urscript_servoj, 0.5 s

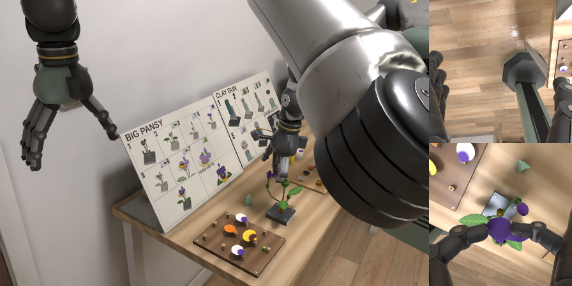R joints 104 37 -125 115 -56 -4 -154, 483 -173 143, 9 7 -99, 74 -67 2, 23, tips 0 -23 129, 23 90 139, 0 18 131, -23 87 140. L joints 121 -23 110 89 84 29 -63, 562 341 379, 0 0 -100, 0 -100 0, 126, tips 0 76 145, 23 -74 147, 0 -74 147, -23 -74 147. Torso joints 816. Base. Camera -13 533 667, 65 -61 -45, -67 -74 3
servoj([1.8213, 0.6530, -2.1763, 2.0083, -0.9849, -0.0773, -2.6863]) # right
rq_move(209) # right
set_thumb([0.000, -0.023, 0.129]) # right
set_index([0.023, 0.090, 0.139]) # right
set_middle([0.000, 0.018, 0.131]) # right
set_ring([-0.023, 0.087, 0.140]) # right
servoj([2.1173, -0.3945, 1.9179, 1.5557, 1.4590, 0.4993, -1.1012]) # left
rq_move(0) # left
set_thumb([0.000, 0.076, 0.145]) # left
set_index([0.023, -0.074, 0.147]) # left
set_middle([0.000, -0.074, 0.147]) # left
set_ring([-0.023, -0.074, 0.147]) # left
set_torso([0.816])
set_base([0.000, 0.000, 0.0000])

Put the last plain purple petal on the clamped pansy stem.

servoj([1.8201, 0.6466, -2.1735, 2.0054, -0.9879, -0.0751, -2.6785]) # right
rq_move(240) # right
set_thumb([0.000, -0.020, 0.128]) # right
set_index([0.023, 0.094, 0.136]) # right
set_middle([0.000, 0.014, 0.129]) # right
set_base([0.000, 0.000, 0.0004])
